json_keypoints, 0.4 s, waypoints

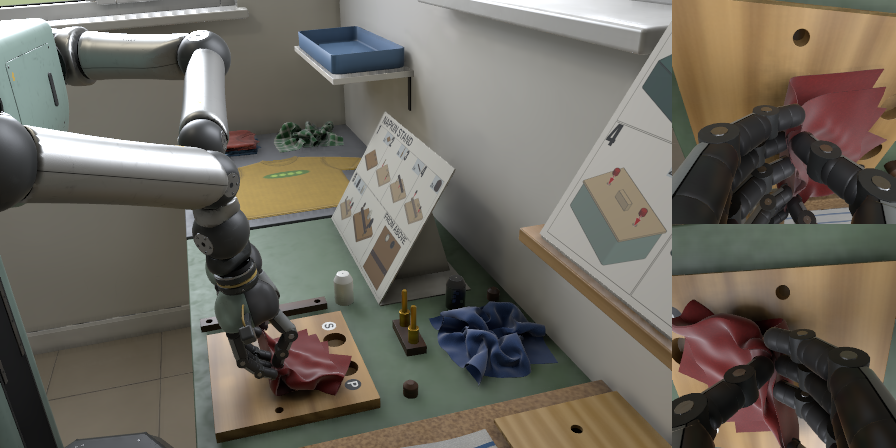R 491 -319 77, 16 2 -99, -98 -15 -16, 0, tips 0 -17 143, 23 -4 144, 0 1 146, -23 -3 145. L 467 -214 77, 19 -24 -95, 97 18 15, 0, tips 0 15 143, 23 5 144, 0 -3 146, -23 3 145. Base. Camera 561 -1077 662, 6 90 -43, 99 -9 -6
{"right": {"points": [471.5, -320.9, 195.1, 500.3, -317.2, 78.3, 480.8, -320.2, 75.1], "thumb": [0.0, -16.7, 143.5], "index": [23.0, -4.3, 144.4], "middle": [0.0, 0.8, 146.5], "ring": [-23.0, -3.2, 145.0]}, "left": {"points": [443.8, -185.2, 191.5, 477.0, -212.1, 78.8, 457.2, -215.7, 75.7], "thumb": [0.0, 14.8, 143.4], "index": [23.0, 4.9, 143.8], "middle": [0.0, -3.3, 145.9], "ring": [-23.0, 3.0, 145.0]}, "base": [0.0, 0.0, 0.000]}

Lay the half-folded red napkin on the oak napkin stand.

{"right": {"points": [434.2, -328.4, 164.9, 468.8, -324.1, 49.7, 449.5, -327.1, 45.5], "thumb": [0.0, -10.9, 141.5], "index": [23.0, -4.4, 143.9], "middle": [0.0, -5.3, 143.4], "ring": [-23.0, -5.3, 144.2]}, "left": {"points": [406.8, -191.1, 162.0, 445.2, -216.2, 50.6, 425.9, -220.0, 46.6], "thumb": [0.0, 7.6, 140.3], "index": [23.0, 4.7, 143.8], "middle": [0.0, 1.4, 144.0], "ring": [-23.0, 5.0, 144.0]}, "base": [0.0, 0.1, 0.000]}
